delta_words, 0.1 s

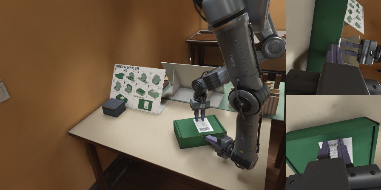R 237 697 947, 0 100 1, 100 0 8, 21. L 252 721 805, -50 16 85, -1 -98 17, 0. Base. Camera 1565, -5 48 88, 99 11 0

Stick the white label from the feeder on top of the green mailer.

R right 2 down 3 near 15 tipnear 1 close 1 L away 1 tipaway 0 open 1
